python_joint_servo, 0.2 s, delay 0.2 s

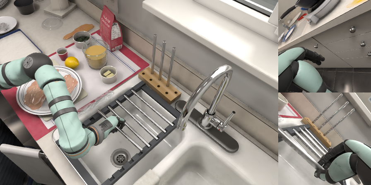R joints -17 117 -122 79 -24 -118 -72, 6 -778 48, 28 -26 -93, 68 -63 38, 7, tips 12 30 105, 18 49 105, 4 50 105. L joints -11 86 51 137 111 -97 72, 396 360 41, 0 0 -100, -100 0 0, 81, tips 13 10 103, 18 -89 104, 3 -89 105. Torso joints 139. Base. Camera -392 -875 775, 61 3 -79, 6 -100 1
right.servo_j([-0.291, 2.043, -2.134, 1.387, -0.418, -2.062, -1.262])
right.gripper.move(0.007)
right.move_thumb(0.012, 0.030, 0.105)
right.move_index(0.018, 0.049, 0.105)
right.move_middle(0.004, 0.050, 0.105)
left.servo_j([-0.200, 1.505, 0.886, 2.394, 1.934, -1.688, 1.257])
left.gripper.move(0.081)
left.move_thumb(0.013, 0.010, 0.103)
left.move_index(0.018, -0.089, 0.104)
left.move_middle(0.003, -0.089, 0.105)
torso.move(0.139)
base.move(0.000, 0.000, 0.000)

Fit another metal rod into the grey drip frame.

right.servo_j([-0.297, 2.051, -2.084, 1.426, -0.473, -1.973, -1.327])
right.gripper.move(0.000)
right.move_thumb(0.014, 0.047, 0.099)
right.move_index(0.017, 0.038, 0.101)
right.move_middle(0.003, 0.045, 0.103)
